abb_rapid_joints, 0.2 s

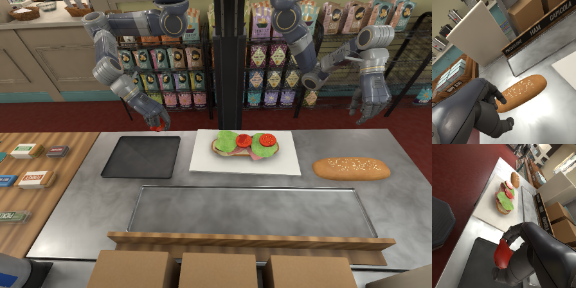R joints 83 87 -100 105 116 -60 -65, 389 -269 113, 5 -2 -100, 25 97 -1, 50, tips 15 12 124, 24 76 125, 6 77 126, -10 40 65, -21 39 58. L joints 79 39 -40 112 44 -101 -8, 402 425 157, 0 0 -100, -100 -9 0, 18, tips 15 -24 124, 15 -69 125, 6 -43 74, -10 -40 66, -21 -39 60. Torso joints 536. Base. Camera 941 6 617, -67 -7 -74, -5 100 -5
T_ROB_R: MoveAbsJ [82.8,87.1,-99.5,104.6,116.2,-59.9,-65.1], vmax, fine, tool0;
T_ROB_R: g_MoveTo 49.8;
T_ROB_R: Set_thumb [14.9,12.0,124.3];
T_ROB_R: Set_index [23.6,76.3,125.0];
T_ROB_R: Set_middle [6.4,77.4,125.6];
T_ROB_R: Set_ring [-9.7,40.3,65.2];
T_ROB_R: Set_little [-20.9,39.3,58.4];
T_ROB_L: MoveAbsJ [79.5,38.7,-40.4,111.9,44.3,-100.7,-8.3], vmax, fine, tool0;
T_ROB_L: g_MoveTo 17.5;
T_ROB_L: Set_thumb [14.8,-23.8,124.0];
T_ROB_L: Set_index [15.2,-69.4,125.1];
T_ROB_L: Set_middle [6.2,-43.3,74.0];
T_ROB_L: Set_ring [-9.8,-40.5,65.7];
T_ROB_L: Set_little [-21.4,-38.8,59.5];
Set_torso [536.1];
Set_base [0.0,0.0,0.0];

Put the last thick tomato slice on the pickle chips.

T_ROB_R: MoveAbsJ [77.4,91.4,-101.8,112.6,108.9,-47.7,-46.4], vmax, fine, tool0;
T_ROB_R: g_MoveTo 46.2;
T_ROB_R: Set_thumb [15.0,14.1,124.3];
T_ROB_R: Set_index [23.7,76.1,124.8];
T_ROB_R: Set_middle [6.4,75.1,125.1];
T_ROB_R: Set_ring [-9.8,40.4,65.4];
T_ROB_R: Set_little [-21.0,39.2,57.8];
T_ROB_L: MoveAbsJ [79.1,39.6,-40.0,111.9,44.8,-101.2,-7.8], vmax, fine, tool0;
T_ROB_L: g_MoveTo 17.0;
T_ROB_L: Set_thumb [14.8,-23.9,124.0];
T_ROB_L: Set_index [14.7,-69.7,125.0];
T_ROB_L: Set_middle [6.1,-43.5,74.3];
T_ROB_L: Set_ring [-9.8,-40.4,65.4];
T_ROB_L: Set_little [-20.9,-38.9,59.7];
Set_torso [531.7];
Set_base [0.0,-0.1,0.0];
